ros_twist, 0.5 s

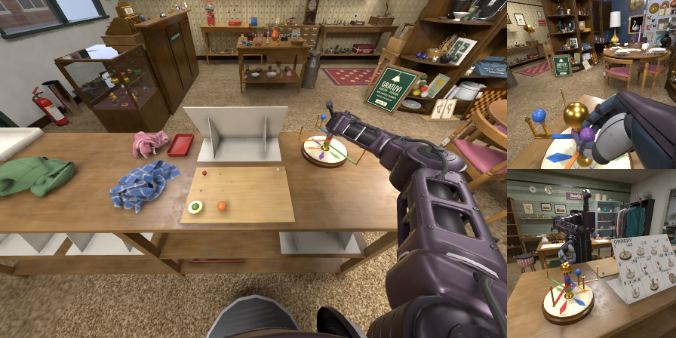R 684 -458 178, 71 2 -71, 3 -100 0, 14, tips 13 24 104, 20 50 106, 5 51 105, -8 36 47, -18 35 43. Base. Head -10 47. Camera 130 -16 590, 67 -12 -73, -17 -98 0

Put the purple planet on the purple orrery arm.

twist: {linear: {x: 0.000, y: 0.001, z: 0.000}, angular: {x: 0.00, y: 0.00, z: 0.00}}
gripper: {position: 0.028}
thumb: {thumb_x: -0.002, thumb_y: -0.038, thumb_z: 0.006}
index: {index_x: 0.002, index_y: 0.033, index_z: 0.004}
middle: {middle_x: 0.000, middle_y: 0.028, middle_z: 0.003}
ring: {ring_x: 0.000, ring_y: 0.000, ring_z: 0.003}
little: {little_x: 0.000, little_y: -0.001, little_z: 0.003}
cmd_vel: {linear: {x: 0.000, y: 0.000}, angular: {z: 0.000}}
head: {pan: 0.00, tilt: 0.00}
